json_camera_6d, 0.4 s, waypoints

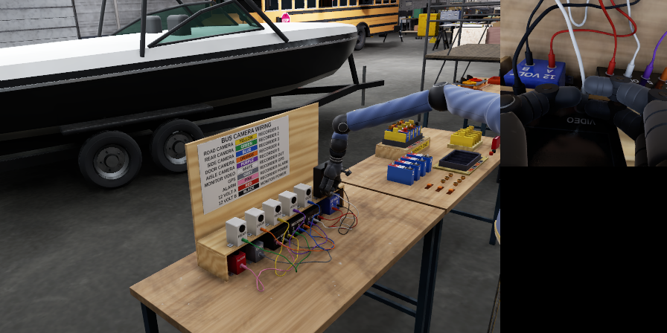R 387 132 2074, -8 89 45, -65 30 -70, 3, tips 0 -14 159, 15 10 159, -15 12 161. Base. Camera 1012, -5 -94 -35
{"arm": {"position": [0.387, 0.132, 2.074], "rotation": [0.757, 0.349, -0.553, -0.649, 0.301, -0.698], "gripper": 0.003, "thumb": [0.000, -0.014, 0.159], "index": [0.015, 0.010, 0.159], "middle": [-0.015, 0.012, 0.161]}, "base": [0.000, 0.000, 0.000]}

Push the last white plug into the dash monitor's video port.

{"arm": {"position": [0.385, 0.132, 2.075], "rotation": [0.755, 0.352, -0.553, -0.651, 0.299, -0.698], "gripper": 0.020, "thumb": [0.000, -0.023, 0.159], "index": [0.015, 0.021, 0.160], "middle": [-0.015, 0.022, 0.160]}, "base": [0.000, 0.000, 0.001]}
